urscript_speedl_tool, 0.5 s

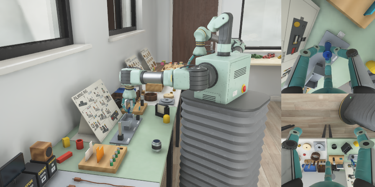R 413 352 1719, -1 100 0, -68 0 -73, 142, tips 0 -82 147, 71 41 147, -71 41 147. L -87 597 1523, -2 100 -1, 66 2 75, 18, tips 0 15 145, 15 -9 146, -16 -9 146. Base. Camera 670, -1 30 95, 100 2 0

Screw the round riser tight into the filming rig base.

speedl(in_tool([0.000, 0.000, 0.000, 0.00, 0.00, 0.00]), a=5) # right
rq_move(0) # right
set_thumb([0.000, 0.000, 0.000]) # right
set_index([0.000, 0.000, 0.000]) # right
set_middle([0.000, 0.000, 0.000]) # right
speedl(in_tool([-0.004, -0.001, 0.000, -0.02, 0.02, 2.17]), a=5) # left
rq_move(230) # left
set_thumb([0.000, 0.000, 0.000]) # left
set_index([0.000, 0.000, 0.000]) # left
set_middle([0.000, 0.000, 0.000]) # left
set_base([0.000, 0.000, 0.000])
